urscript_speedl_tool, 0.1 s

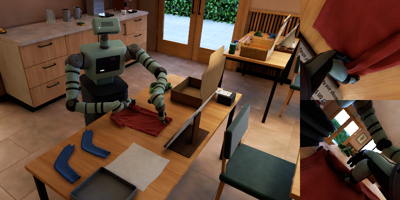R -115 937 1520, 32 82 48, 46 -57 68, 37, tips 13 15 104, 18 64 105, 3 64 105. L 128 939 1378, 45 60 66, 0 -74 68, 36, tips 13 -15 104, 17 -62 106, 3 -64 106. Base. Camera 968, 1 50 87, 100 -2 0

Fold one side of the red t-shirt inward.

speedl(in_tool([0.003, 0.001, -0.021, 0.00, 0.00, 0.00]), a=5) # right
rq_move(140) # right
set_thumb([0.000, 0.000, 0.000]) # right
set_index([0.000, 0.000, 0.000]) # right
set_middle([0.000, 0.000, 0.000]) # right
speedl(in_tool([0.004, 0.016, -0.033, 0.00, 0.00, 0.00]), a=5) # left
rq_move(124) # left
set_thumb([0.000, 0.000, 0.000]) # left
set_index([0.000, 0.000, 0.000]) # left
set_middle([0.010, -0.007, 0.002]) # left
set_base([0.000, 0.000, 0.00])
